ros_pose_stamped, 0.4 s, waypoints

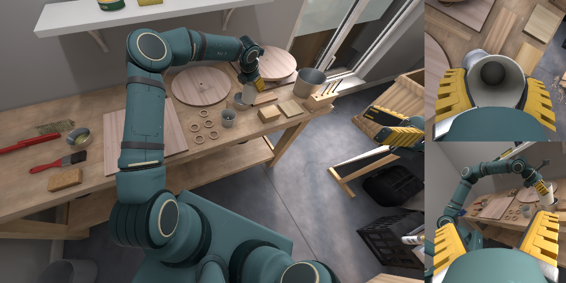R 445 -211 366, 10 99 -7, 93 -12 -34, 87. L 708 114 178, 38 -19 -91, -44 -90 0, 72. Camera 73 28 656, 49 22 -84, 41 -91 0
right_pose: {position: {x: 0.4451, y: -0.2113, z: 0.3659}, orientation: {x: -0.619, y: -0.390, z: -0.419, w: 0.538}}
right_gripper: {position: 0.0870}
left_pose: {position: {x: 0.7078, y: 0.1142, z: 0.1782}, orientation: {x: 0.951, y: -0.220, z: 0.209, w: 0.050}}
left_gripper: {position: 0.0723}

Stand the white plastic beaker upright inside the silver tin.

left_pose: {position: {x: 0.7428, y: 0.1488, z: 0.1449}, orientation: {x: 0.957, y: -0.191, z: 0.213, w: 0.041}}
left_gripper: {position: 0.0445}
